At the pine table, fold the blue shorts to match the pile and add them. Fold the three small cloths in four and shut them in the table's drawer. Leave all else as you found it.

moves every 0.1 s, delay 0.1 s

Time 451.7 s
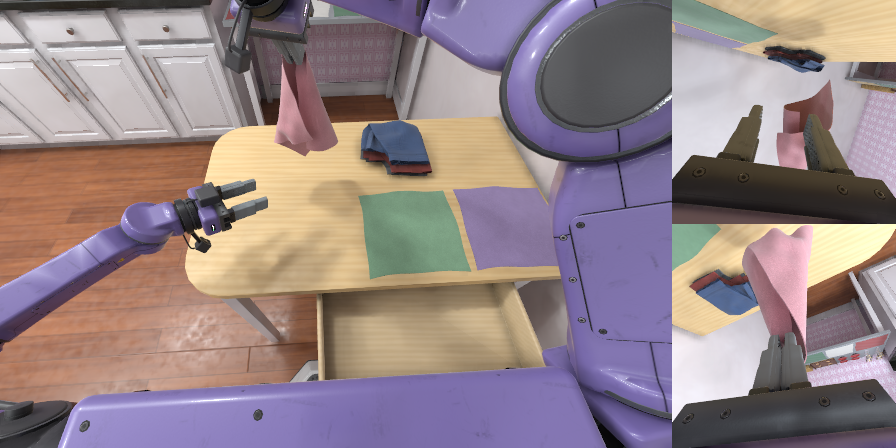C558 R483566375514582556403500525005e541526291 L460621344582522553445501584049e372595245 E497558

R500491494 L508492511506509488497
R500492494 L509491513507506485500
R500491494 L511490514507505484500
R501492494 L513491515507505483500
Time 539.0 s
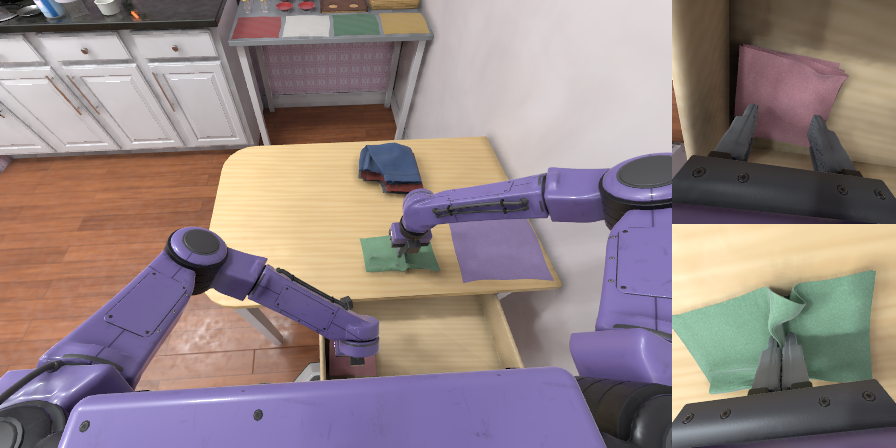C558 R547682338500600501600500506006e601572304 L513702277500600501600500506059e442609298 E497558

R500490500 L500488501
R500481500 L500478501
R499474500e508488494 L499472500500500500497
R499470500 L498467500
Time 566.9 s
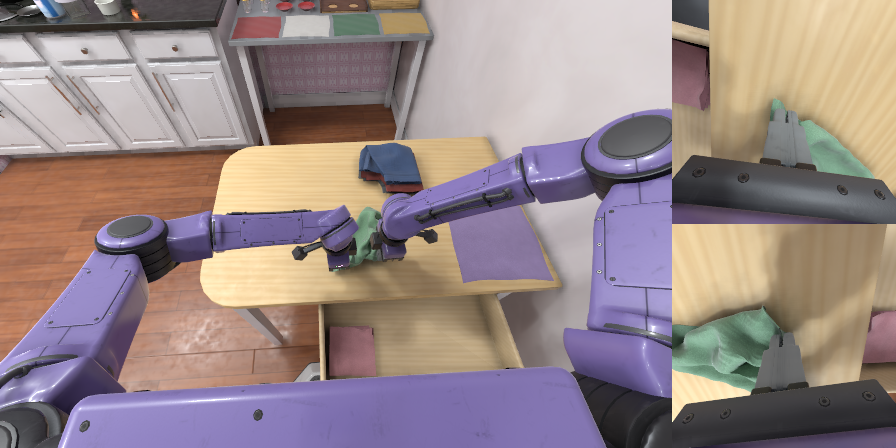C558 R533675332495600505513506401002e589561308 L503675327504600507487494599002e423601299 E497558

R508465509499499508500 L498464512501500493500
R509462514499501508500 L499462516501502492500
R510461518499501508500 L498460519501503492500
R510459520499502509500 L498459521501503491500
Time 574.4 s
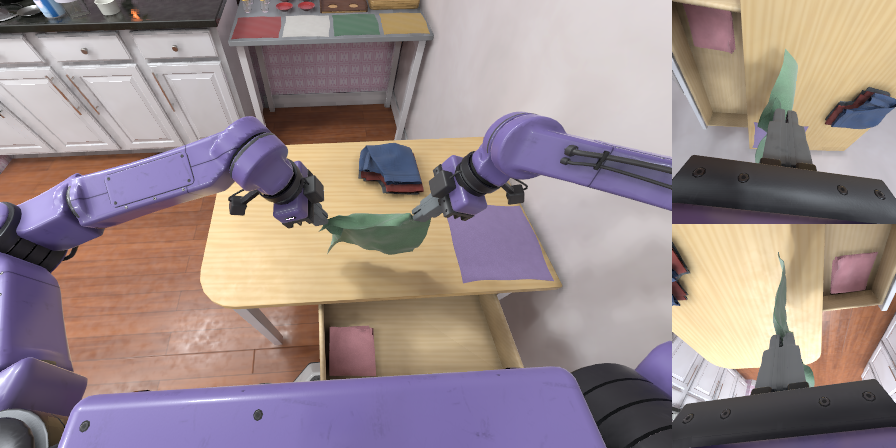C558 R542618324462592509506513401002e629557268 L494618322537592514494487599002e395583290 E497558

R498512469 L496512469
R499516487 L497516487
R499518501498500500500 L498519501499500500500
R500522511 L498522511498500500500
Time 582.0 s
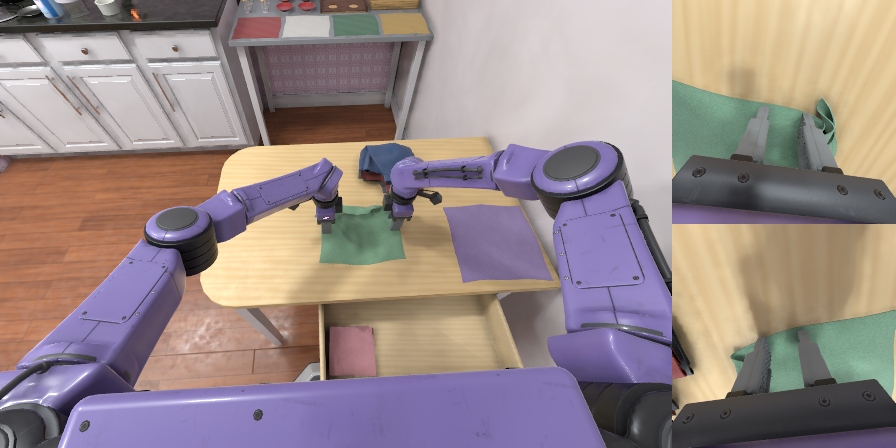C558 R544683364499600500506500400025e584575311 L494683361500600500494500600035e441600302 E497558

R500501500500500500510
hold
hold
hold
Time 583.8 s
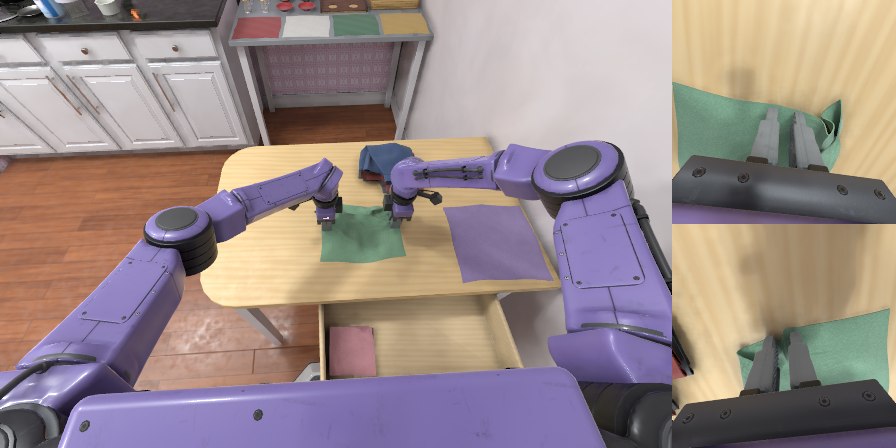C558 R544683364499600501506501400012e584574311 L494683361500600500494500600011e441599302 E497558

hold
hold
R500501500500500500496 L500501500500500500497
hold
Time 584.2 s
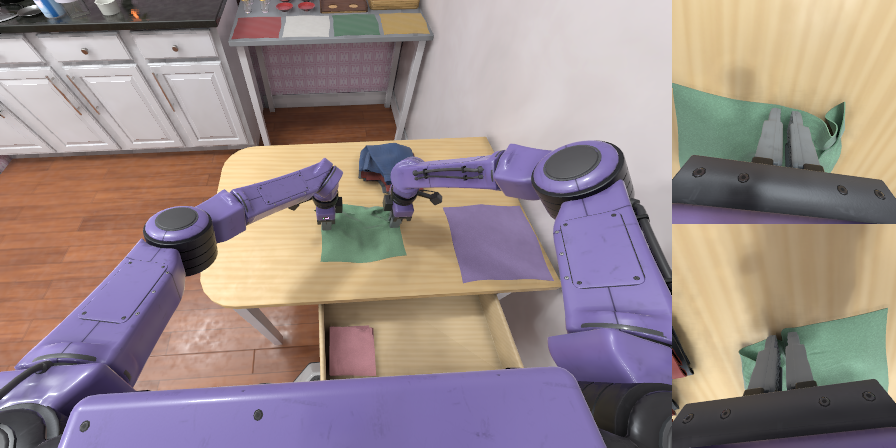C558 R544683364499600501506501400005e584574311 L494683361500600500494500600005e441599302 E497558

hold
hold
R500501500500500500495 L500500501500500500495
hold
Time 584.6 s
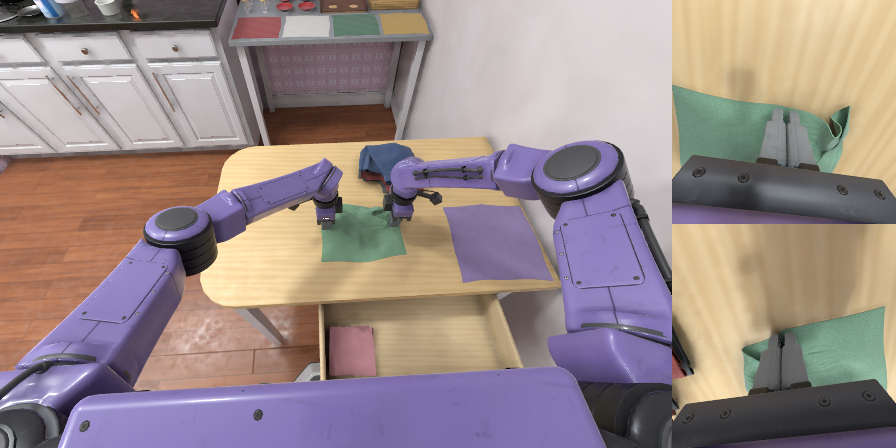C558 R544683364499600501506501400002e584575311 L494683361500600500494500600000e441600302 E497558

hold
hold
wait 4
L500497500500500500510
L500494500499500500528
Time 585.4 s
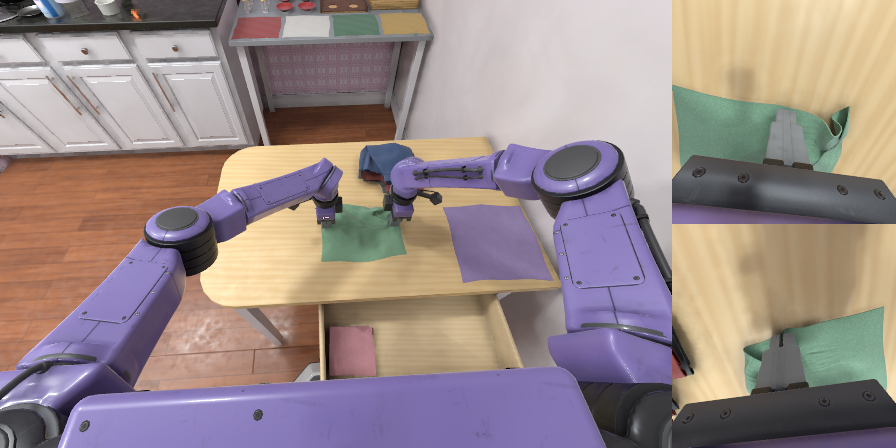C558 R544683364499600501506501400002e584574311 L494683361500600500494500600000e441599302 E497558

L500493501
L500495502499500500518
L500498503
L500500504
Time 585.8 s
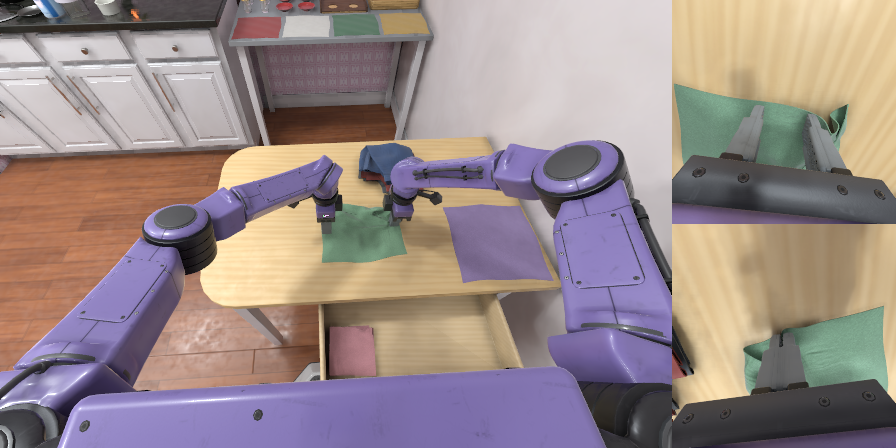C558 R544683364500600501506501400002e584574311 L494681361500600499494501600046e441599303 E497558

L500502503
L500504502
L500506501
L500507500
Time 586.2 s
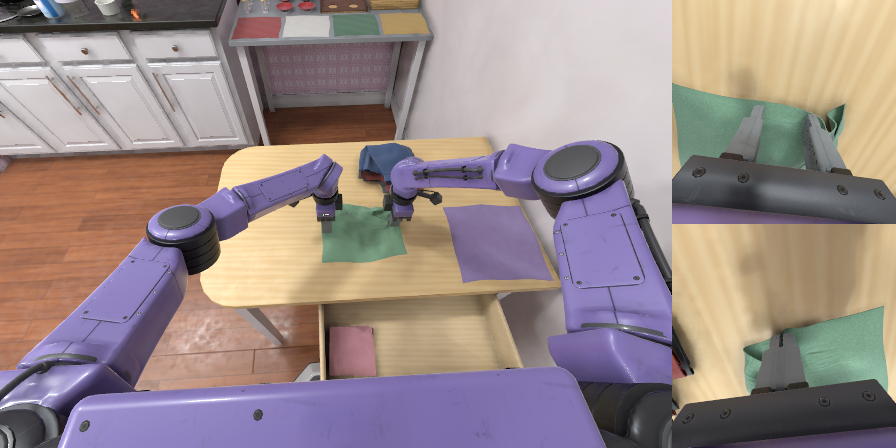C558 R544683364499600501506501400002e584574311 L494682362500600499494501600046e442599302 E497558

hold
L500503500
hold
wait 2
L500501500500500500490
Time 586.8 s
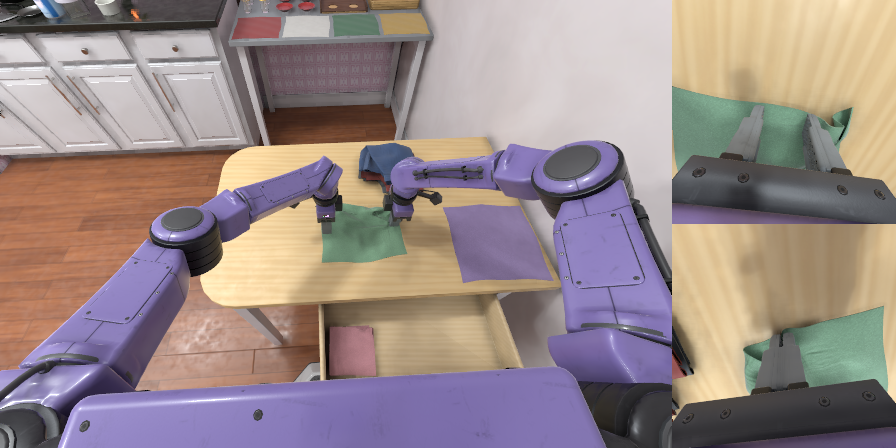C558 R544683364499600501506501400002e584575311 L494683362500600500494500600046e443600302 E497558

L500501500500500500490
hold
hold
L500501500500500500494
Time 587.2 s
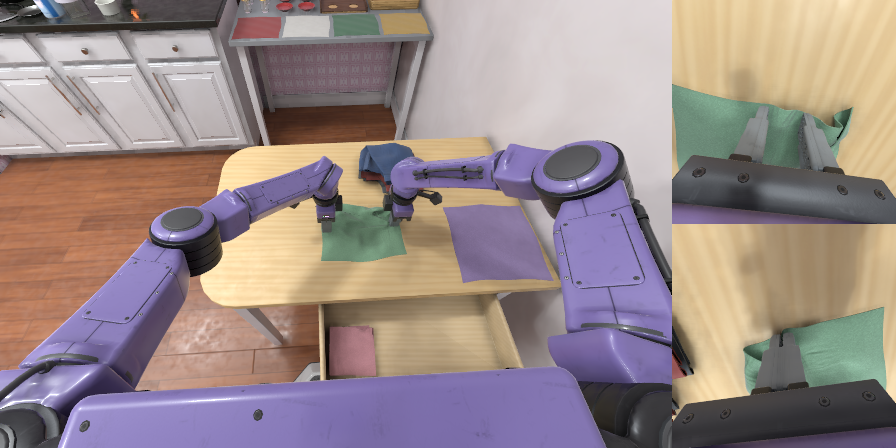C558 R544683364499600501506501400002e584574311 L494683362500600500494500600036e443600302 E497558

hold
hold
hold
L500501500500500500492
hold
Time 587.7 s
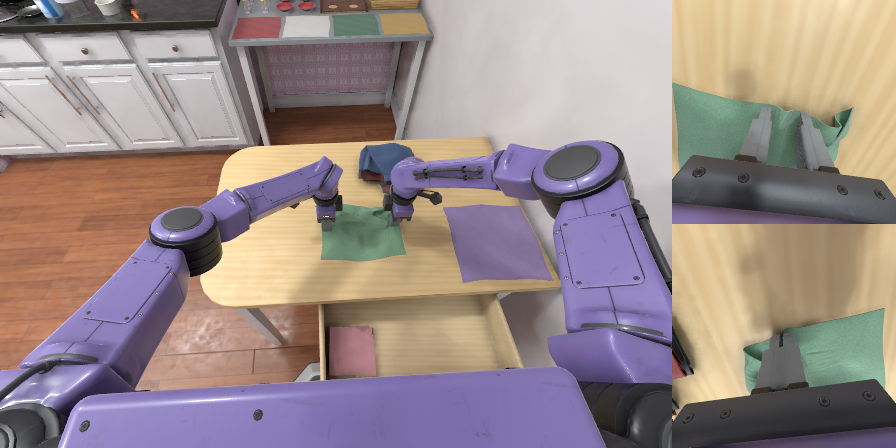C558 R544683364499600501506501400002e584574311 L494683362500600500494500600022e443600302 E497558

hold
hold
L500501500500500500492
hold
hold
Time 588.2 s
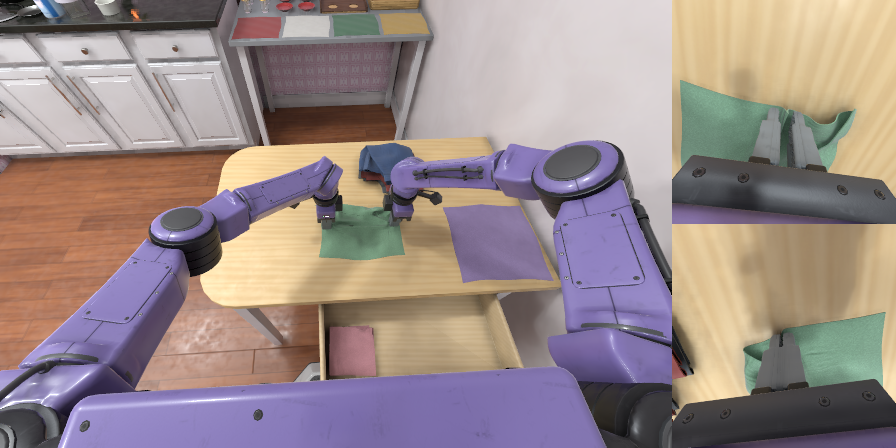C558 R544683364499600501506501400002e584574311 L494683362500600500494500600014e443600302 E497558

hold
L499501500499500500494
hold
hold
L500501500500500500500
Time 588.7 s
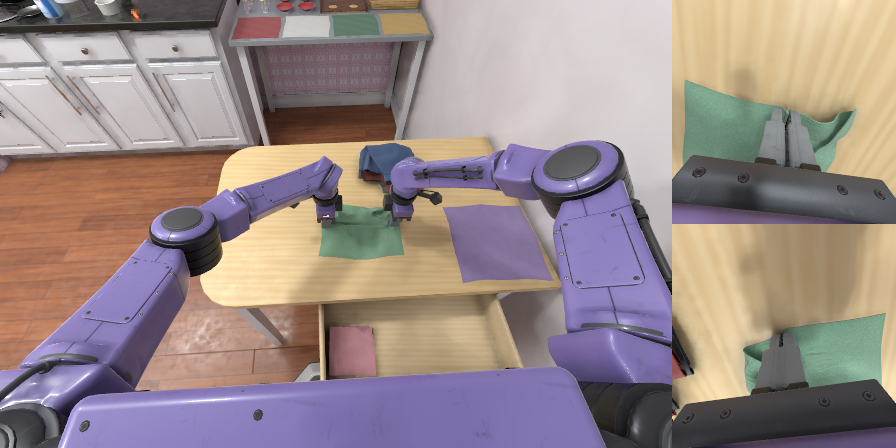C558 R544683364499600501506501400002e584574311 L494683362500600499494501600007e443600302 E497558

hold
L500501500500500500495
hold
hold
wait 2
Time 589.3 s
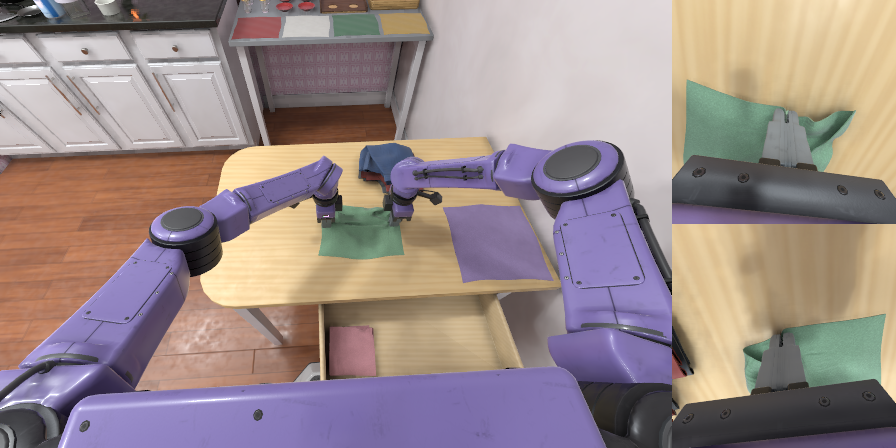C558 R544683364499600501506501400002e584574311 L494683362500600499494500600003e443600302 E497558

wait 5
R500496500 L500496500
R500490500 L500491500
R500481500500501500500 L500482500500501500500
R500474500 L500474499
R500469498 L499468499501502500500
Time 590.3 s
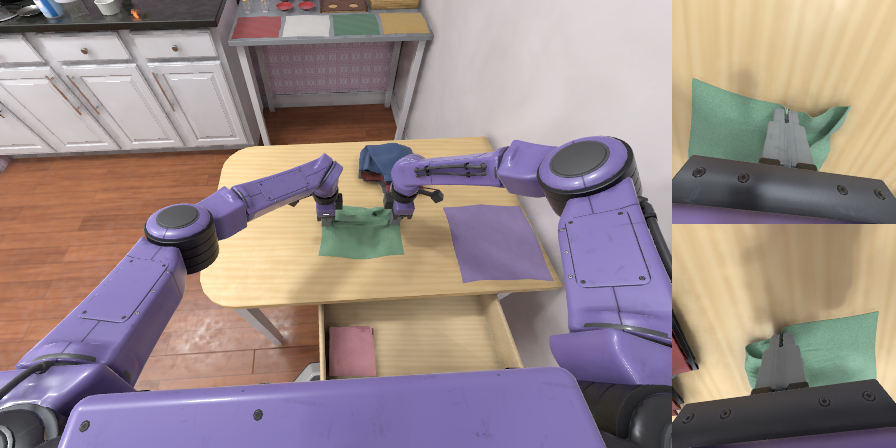C558 R544680363499600501506501400002e584573311 L494680362500600499495501600003e442598302 E497558

R500467498499502500500e510480495 L500466498e484486504
R500466498500501500500e510479494 L499465498
R500465499e510481494 L500465498501501500500
R499464499502500500500 L499463498502500500500
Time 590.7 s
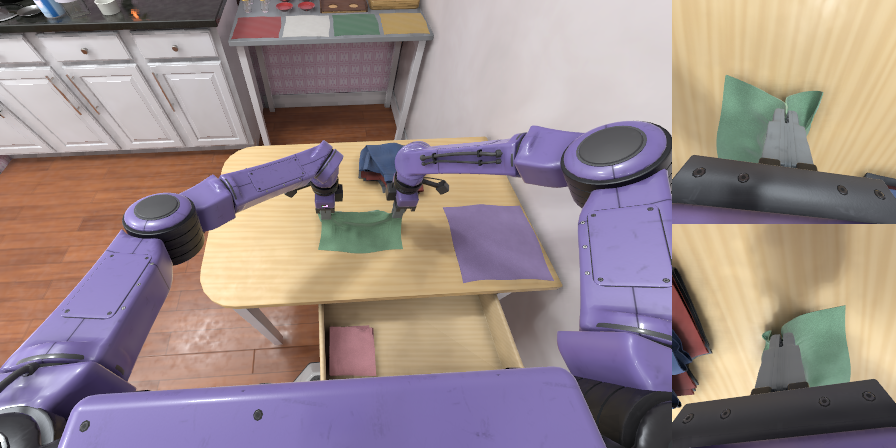C558 R545669363500600501504501400002e587566309 L494669361500600501496499600003e437594304 E497558

R498462499503499500500 L499462497503499500500
R496461498504499500500 L497461496504498500500
R495461498504499500500 L496462495504499500500
R495466498503499500500 L496467494503499500500
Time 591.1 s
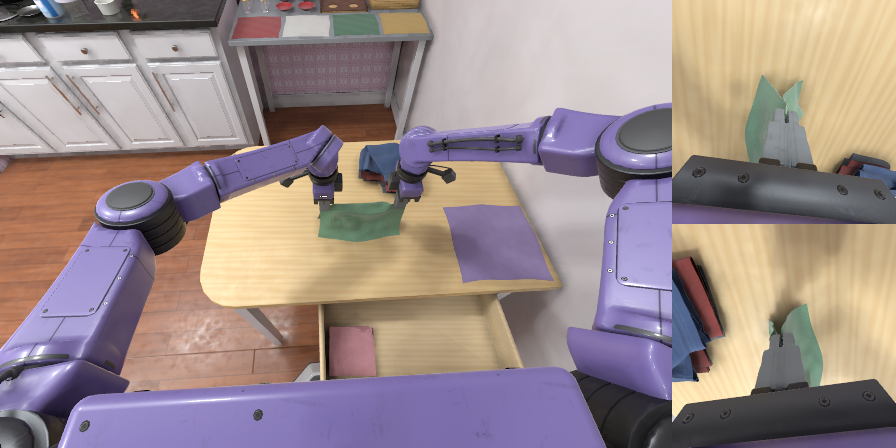C558 R544657363499600504505504400002e590558307 L493657361500600504495496600003e431588305 E497558

R497473498503499500500 L496473496503499500500
R498484499 L498483497
L499491499
hold
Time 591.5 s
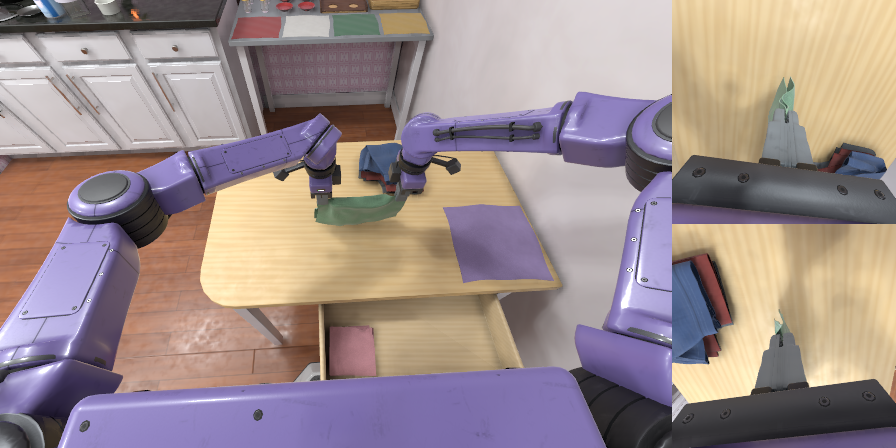C558 R543649362499600507506507400002e592552304 L492649359500600507494493600003e427583305 E497558

hold
hold
hold
hold
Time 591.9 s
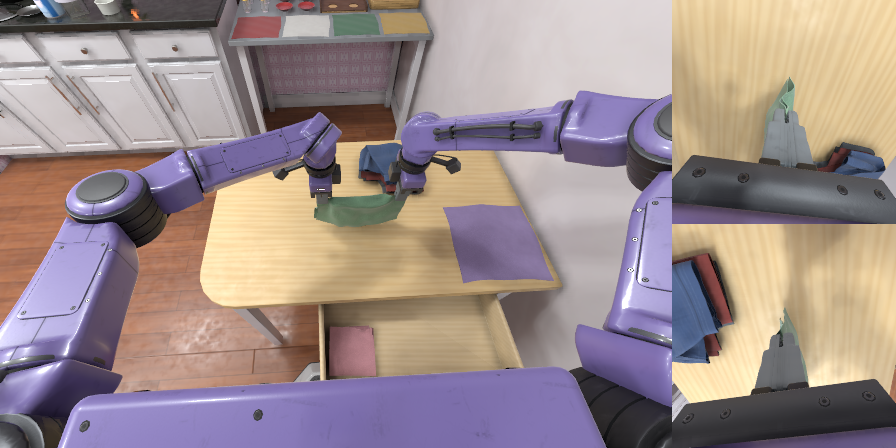C558 R543649362499600507506507400002e592551304 L492648359500600507494493600003e426582305 E497558

hold
hold
hold
hold
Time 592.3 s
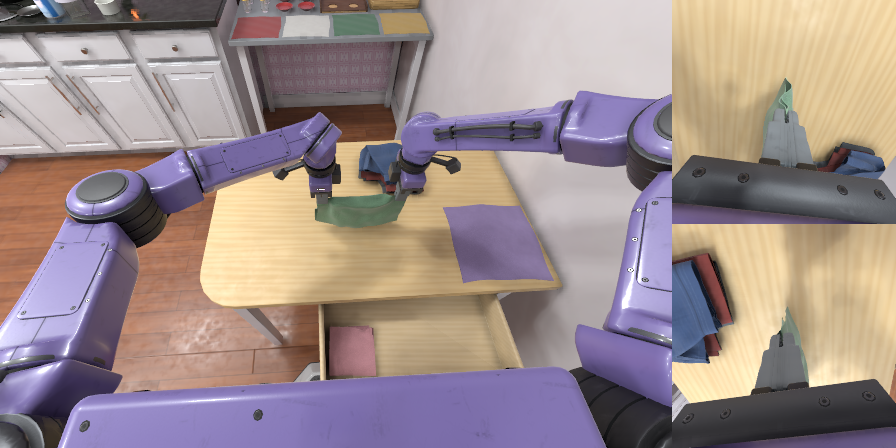C558 R543649362499600507506507400002e592551304 L492648359500600507494493600003e426582305 E497558

hold
hold
hold
hold
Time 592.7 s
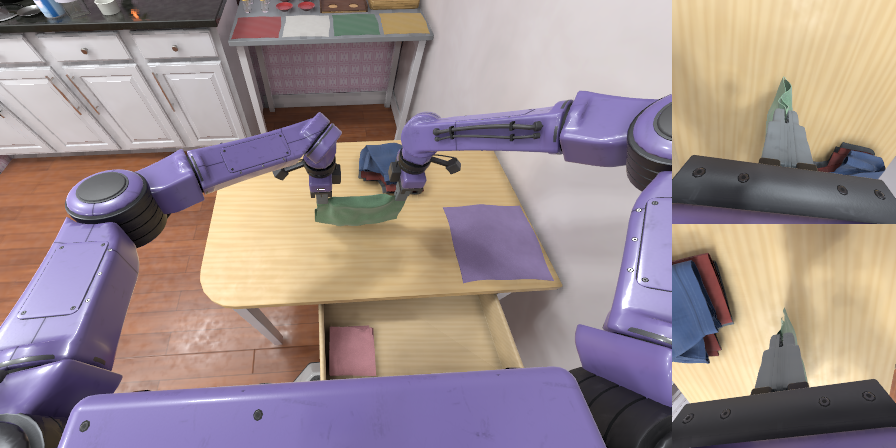C558 R543649362499600507506507400002e592551304 L492648359500600507494493600003e426582305 E497558

hold
hold
hold
hold
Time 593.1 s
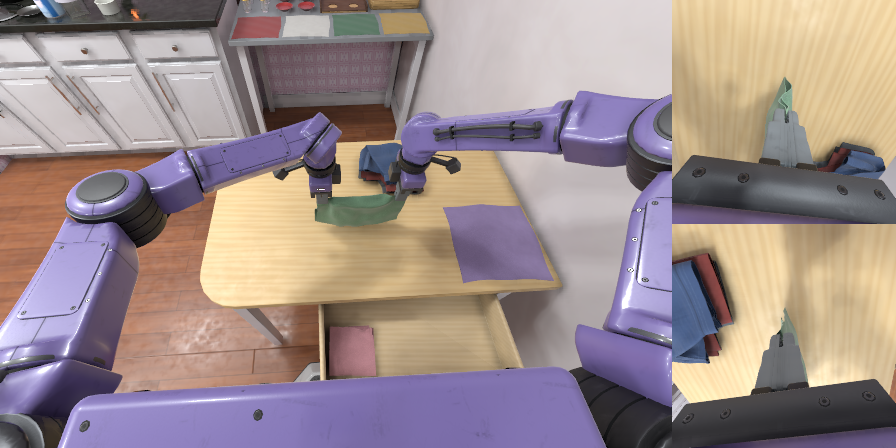C558 R543649362499600507506507400002e592551304 L492648359500600507494493600003e426582305 E497558

hold
R500502501501500500500 L498502501
R500504502e502505501 L496505502501500501500
R500509503503500500500 L495509503503500501500
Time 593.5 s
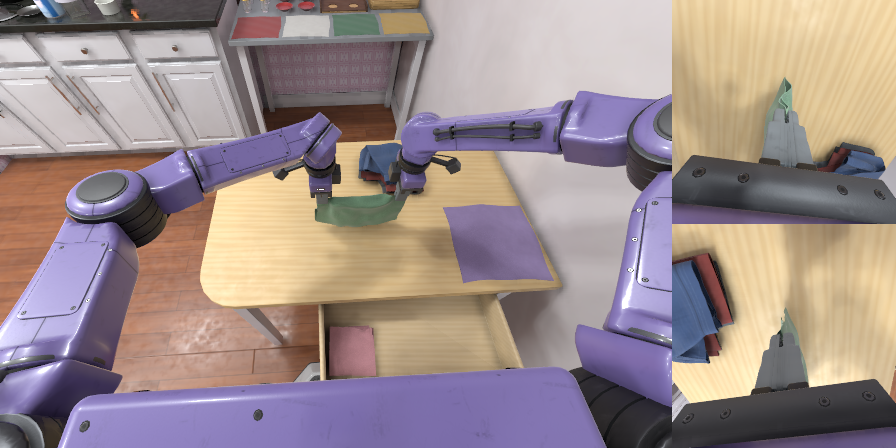C558 R543649362499600508506508400002e592551304 L492649359500600507494493600003e426582305 E497558

R501512502504500500500 L494513501504500500500
R501515498506500500500 L496516497505500500500
R501516492506500500500 L497517492506500500500
R501517487507500500500 L499517486507500500500
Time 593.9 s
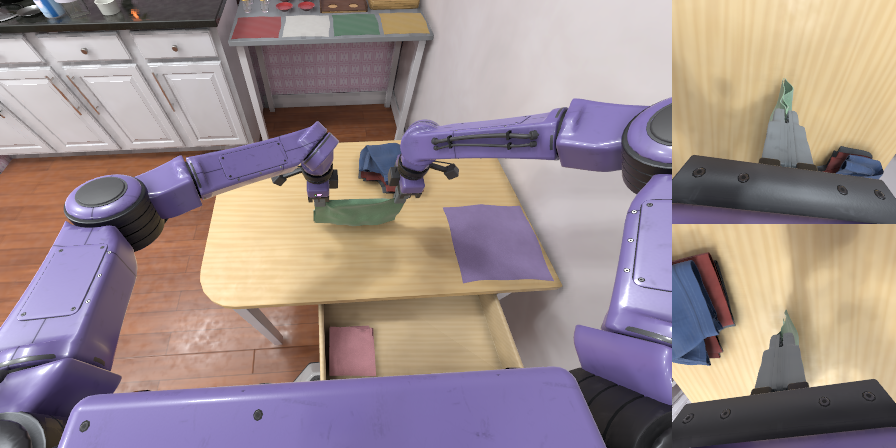C558 R543653363499599512506512401002e592553304 L490653360499599512494488599003e425584304 E497558

R502518483507500501500 L500517483507500500500
R503519479508500500500 L501518478508500500500
R503519477509500500500e504495496 L501519476508500501500
R502519474509500500500 L501520473509500501500
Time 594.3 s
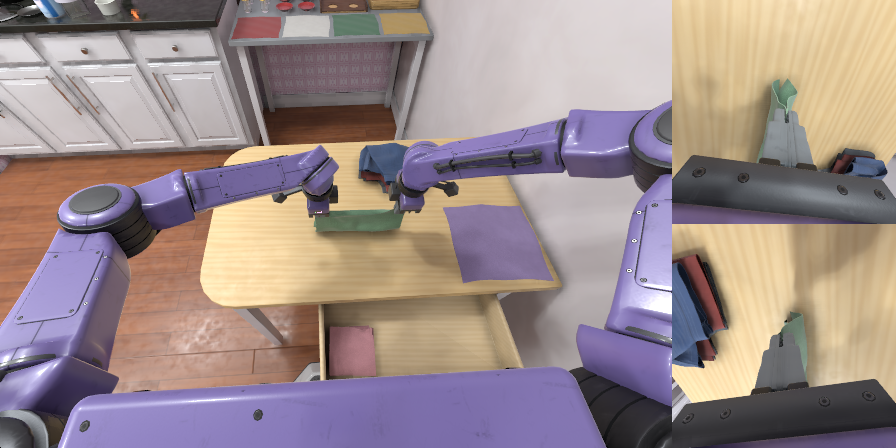C558 R544659357499598520506520402002e593552304 L491658354499598520494480598003e420587303 E497558

R502519471509500500500 L501520471509500501500
R502520470510500500500 L501520471510500501500
R502521469510500500500 L501520470510500501500
R502521470511500500500e512515499 L501521470511500500500
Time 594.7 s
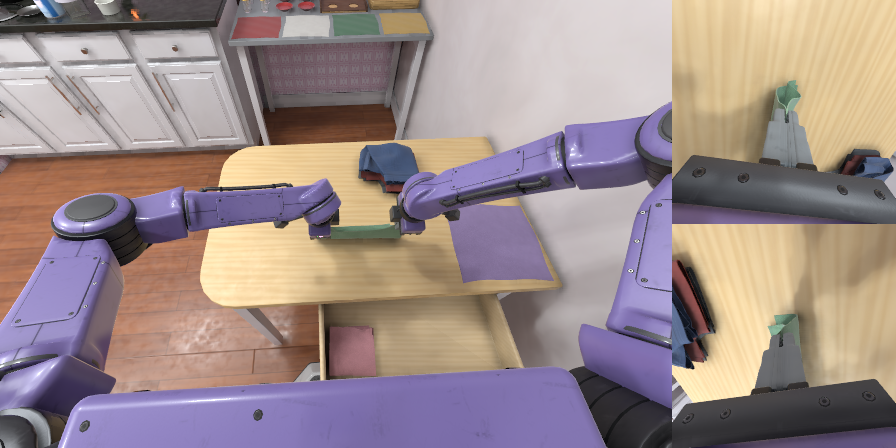C558 R544665349499595530506530405002e594550303 L491665346498595530495470595003e417590301 E497558

R502522470512500501500 L501522469512500500500
R502522470513500501500 L501522470513500501500e497519493
R502520471514500501500 L501521470513500501500e498522492
R501518472514500500500 L501519471512500501500e499526490
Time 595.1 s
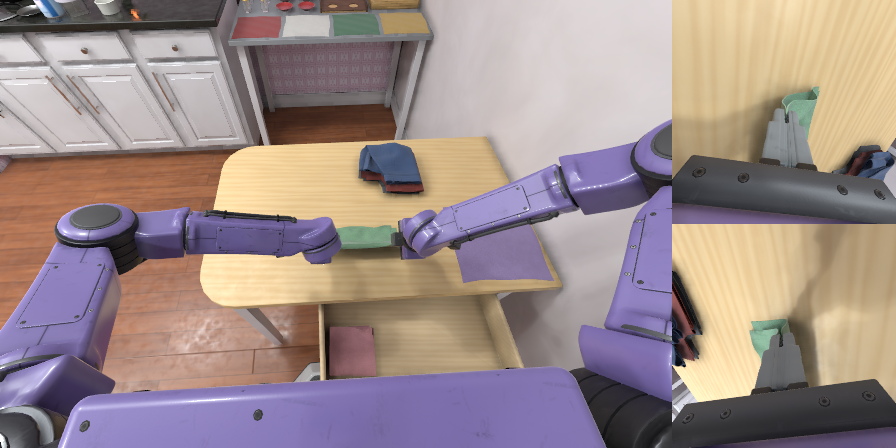C558 R545672339497591541505541409002e598556302 L492671336498591542495458591003e415594299 E497558

R501516474513500500500 L501517472512500500500e499527489
R501515475512500500500 L501515474511500501500e500528488
R502514477511500500500 L501514476511500501500e501528487
R502511480510500500500 L501511480510500501500e502523489
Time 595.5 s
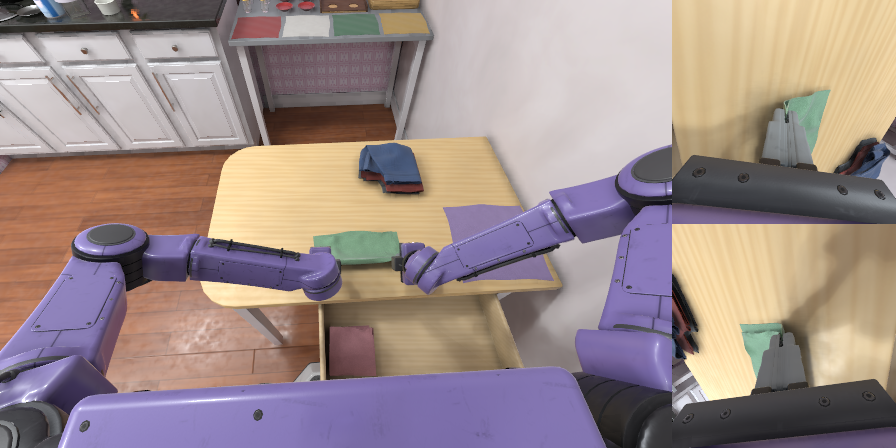C558 R545677330497585553505553416002e603567302 L492677327497585553495447584003e414602296 E497558

R501508485508500500500 L501508485508500500500e501517491
R501505491 L500504491e501511494
R500502496503500500500
L499501498
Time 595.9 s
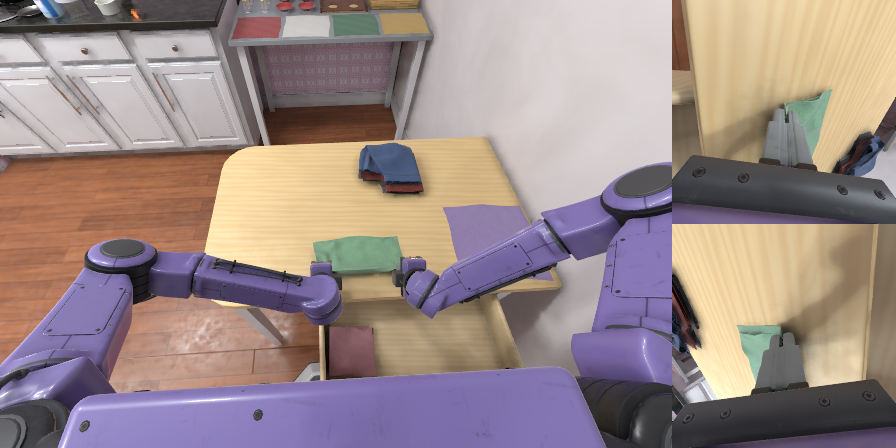C558 R545680326496580560505560420002e604574302 L492679323497580560496440580003e415609293 E497558

hold
hold
L500500500
R501500500500500500510 L500499500500499500510
R501499500 Le500503498
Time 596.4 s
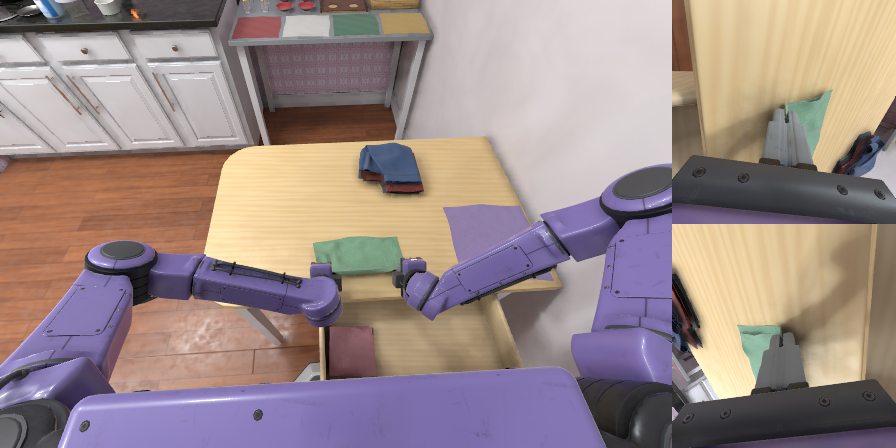C558 R545680325496579561505561421002e604575301 L492680322497580560496440580003e414609292 E497558

R500497499500500500506 L500497500500500500515e499505496
R500495498 L500496498e497506495
R500492493 L500491493e496507494
R500487486 L501487486e496508493
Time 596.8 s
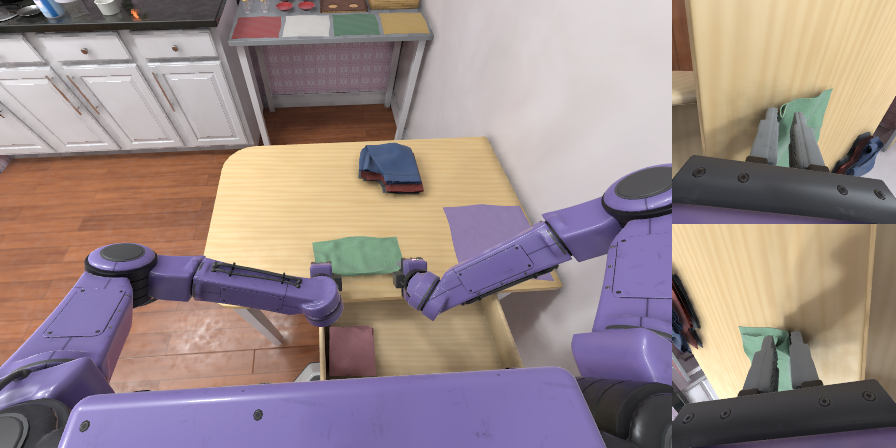C558 R546679325496580561505561421018e605574301 L492679322497580560495440580018e414610291 E497558

R500484484498499499500 L500484484499500500500e495506493
R499484489497496498500 L498485489497500500500
R497485498494493496506 L494485496494500500506
R495483504490489493500 L491485502491500500500
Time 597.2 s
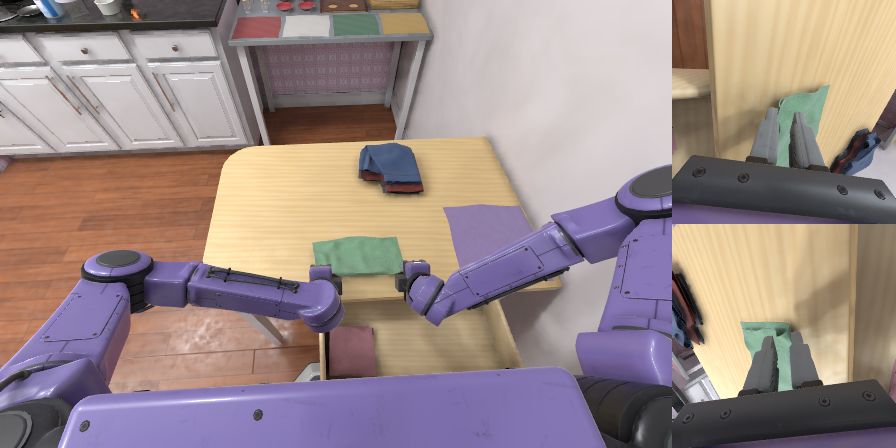C558 R546675321496580559506560420018e607572300 L492675318497580559495441580018e412612289 E497558

R494481508488486491504 L489483506488500500504
R492480508486484490500 L488482507486500499500
R492483507486483490504 L488483507486500499503
R492488507487483491500 L488485506486500499500
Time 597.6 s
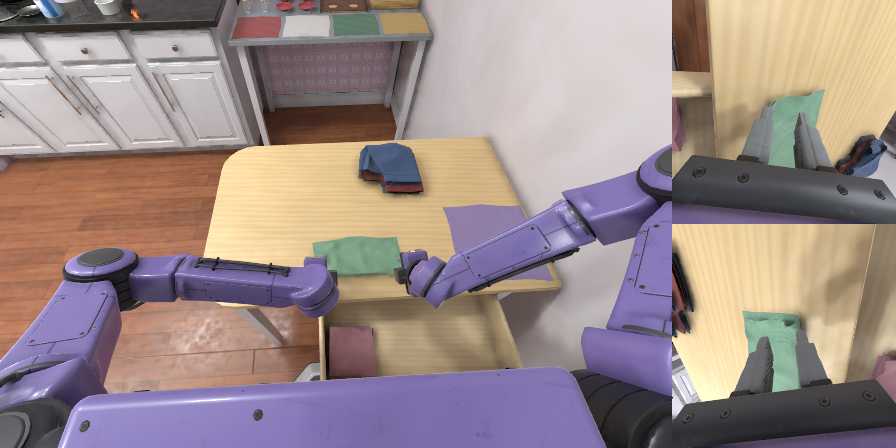C558 R544669323496587550522549416029e603560300 L489670319497587550495450587027e408609289 E497558

R491492508489482492505 L488488506488500499500
R490496509491480493500 L489490507490500500500
R489498509492479494505 L489491507491499500500
R488500508493478495500 L489492507492499500500
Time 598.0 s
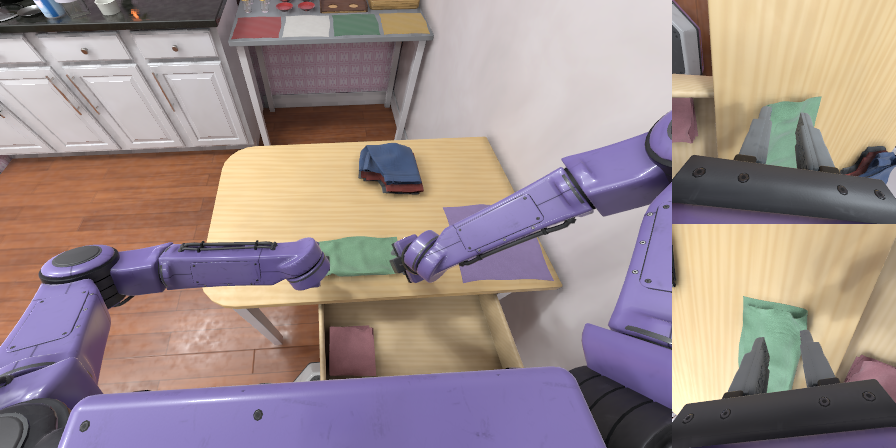C558 R542666325496593537543535417038e595549302 L486666321498593537495463593030e404606288 E497558

R488500508494478495505 L489492507493500500504
R488500507494477495500 L489492507493500500500
R487500507494477495505e471488504 L489493507493500499500
R486500507494477495500e469488503 L489493507493500499500
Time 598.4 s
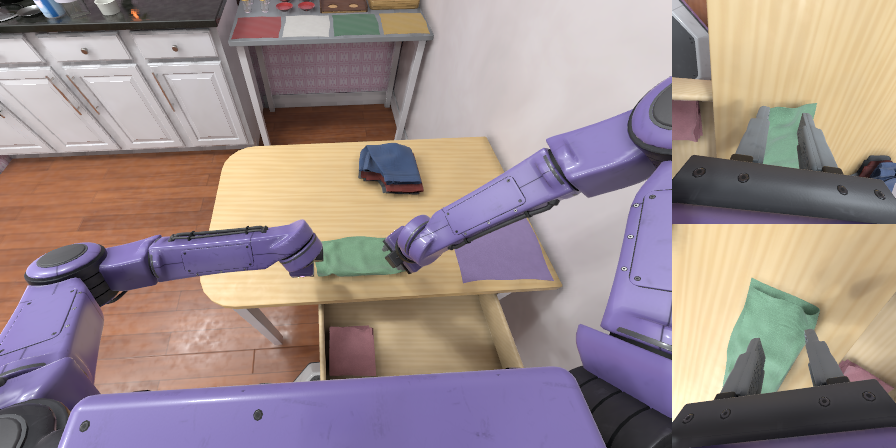C558 R538666328494595529564526428048e586543303 L482663323498596529495471596034e402604288 E497558

R486501507494477496505e467489503 L489493507493500499500
R485501507494477496500e467491502 L490493507493500500500
R485501507494477496505e474496503 L490493507493500500503
R484501507494478495500 L490495507493500500500
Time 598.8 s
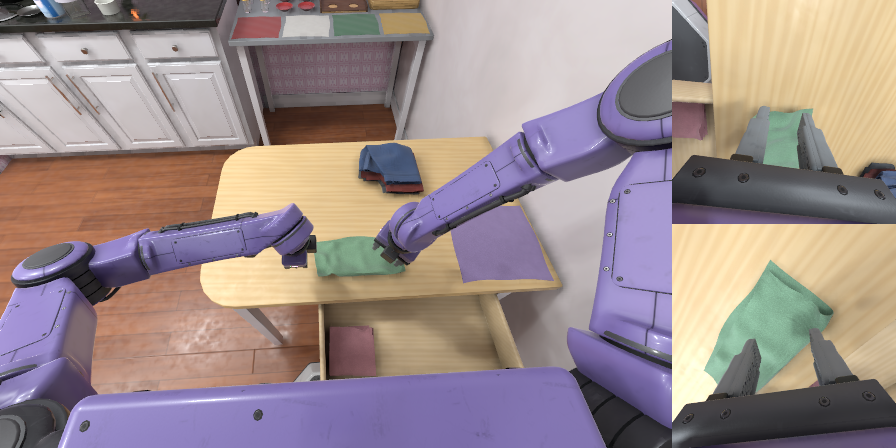C558 R534667330493598521581518445058e576540304 L479661325499598522494478597034e400602287 E497558

R484501506494477495505 L490495507493500499500
R483501505494477496500 L491496506493500499500
R483502504493477496505 L491496507493500500503
R483502504493477496500 L491496507493500500500
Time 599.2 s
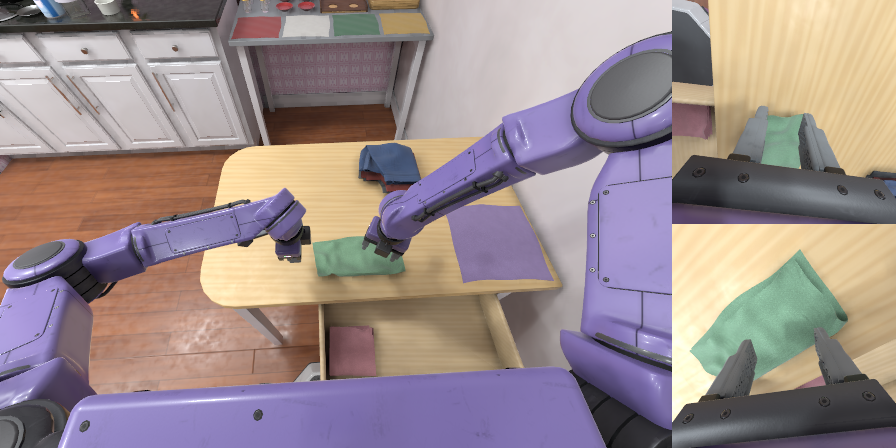C558 R528667332494599513593510465068e572542306 L476659328499599514494486599037e399601287 E497558

R483502505494477495505 L491497507492500500500
R482502505494477495500 L491498506492500500500
R483503504495479496500 L491499505493500500500
R485503503495483497500 L493499504495500500500
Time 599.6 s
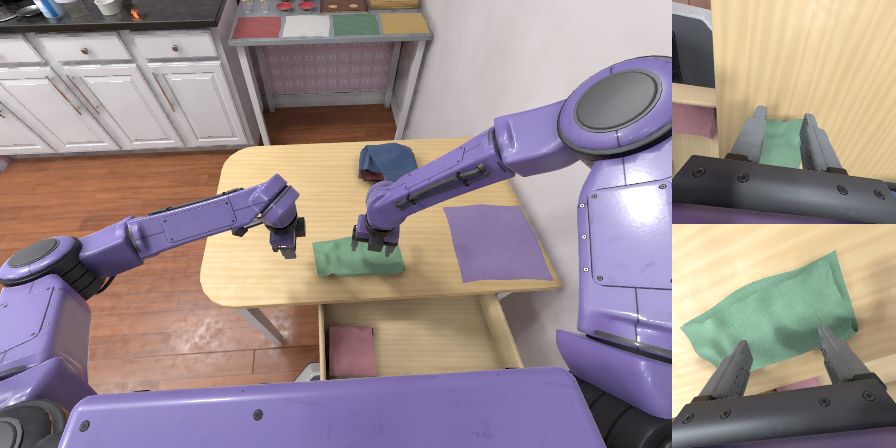C558 R523668333497600505599504489078e573548308 L473658330500600505494495600040e398599288 E497558

R489502502497488498500 L495499503
R494500501498493499500 L497499502498500500500
R498500500499497500503
hold
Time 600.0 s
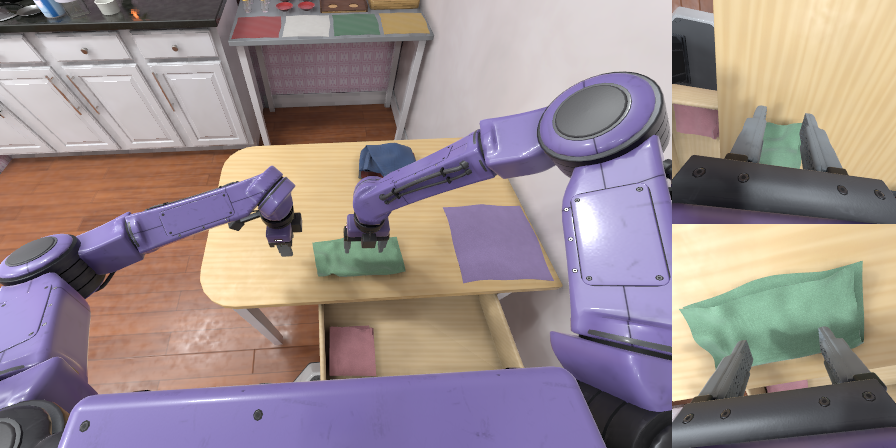C558 R519669334500600500600500505078e572552310 L471658331500600501494499600040e399599288 E497558

R500500500500500500500
hold
hold
hold
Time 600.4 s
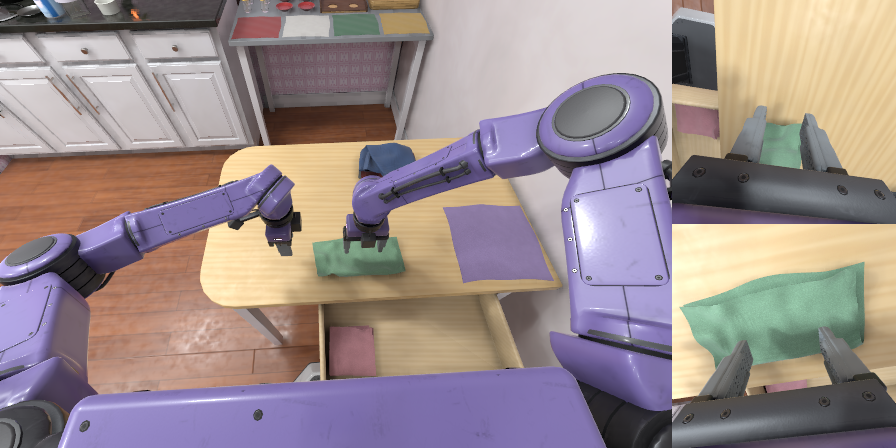C558 R519669334500600500600500506081e572552310 L471658331500600500494500600040e398598288 E497558

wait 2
R499503500
R498507500
R497514500
R497518499
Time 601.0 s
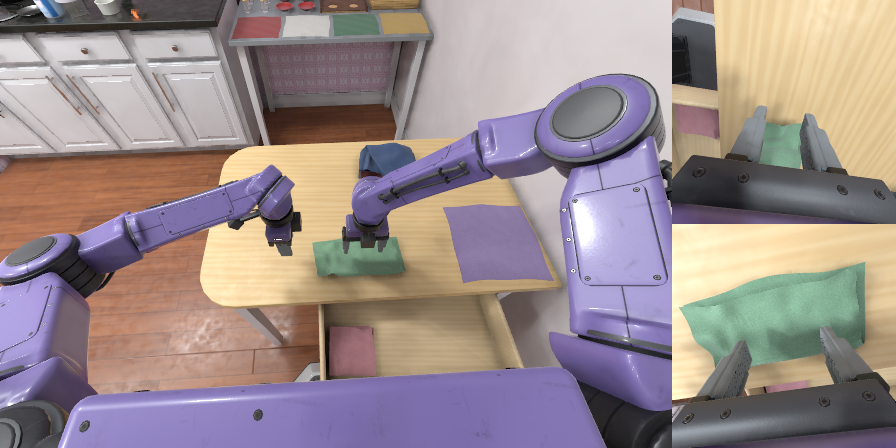C558 R518669334500600500600500506081e571553310 L471658331500600500494500600040e399598288 E497558

R496521499
R496521499
R496519499
R497516499
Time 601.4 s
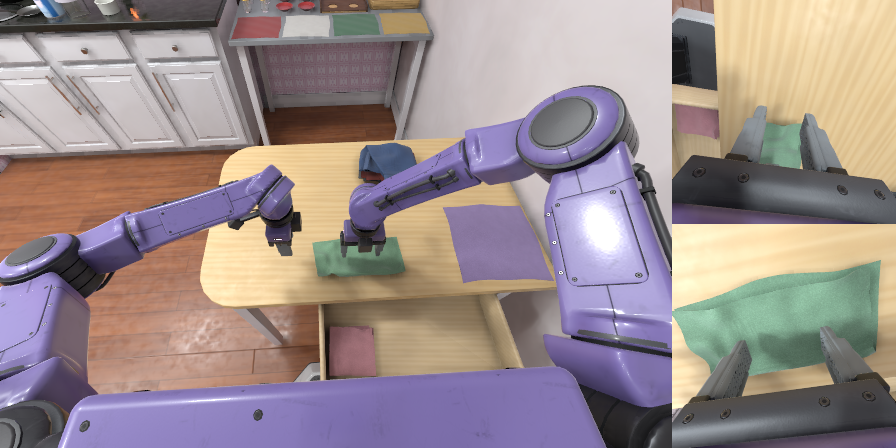C558 R517675334500600500600500506081e568557312 L471658331500600500494500600040e399598288 E497558

R498514499
R499514499e497510502
R500514500e498511502
R500512500e498510502
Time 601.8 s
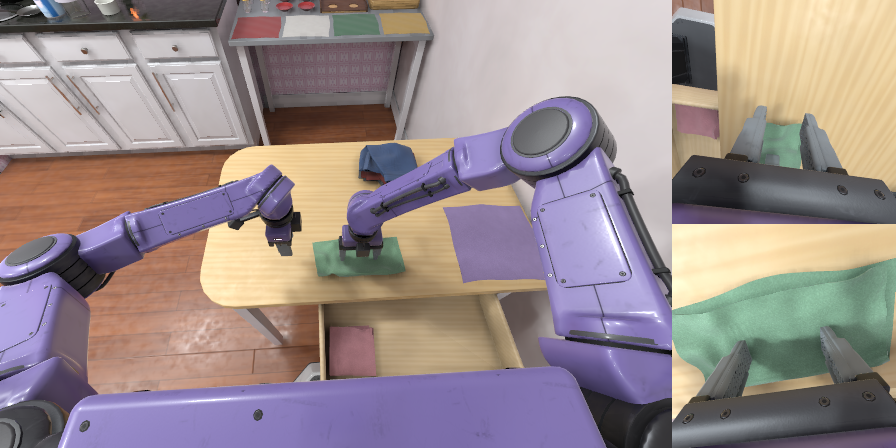C558 R517680334500600500600500506081e566561313 L471658331500600500494500600040e399598288 E497558

R500508500e499506501
Re498504501
R500503500500500500497
R500503500500500500509
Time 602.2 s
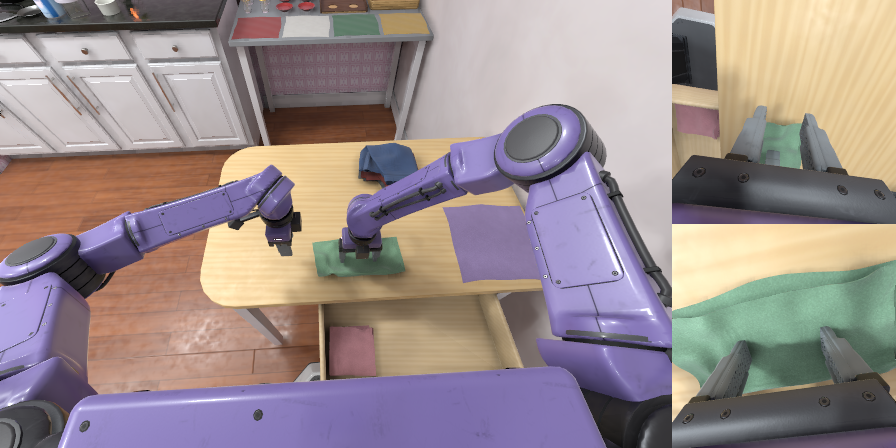C558 R516683334500600500600500506081e566563313 L471658331500600500494500600040e399599289 E497558

hold
hold
hold
hold
R500503500500500500492
